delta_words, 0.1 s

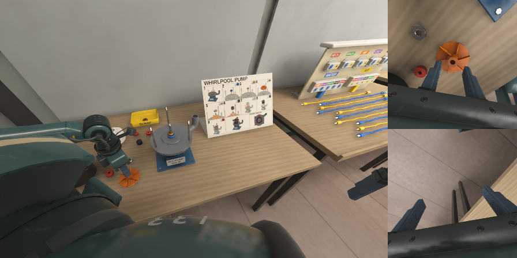R 414 300 93, 0 100 0, -88 0 48, 110. L -266 442 269, 0 100 0, 72 0 -69, 41. Base. Head 29 41. Camera 505, 0 66 75, 100 0 0

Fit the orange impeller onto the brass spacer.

R right 0 L down 9 B500500500
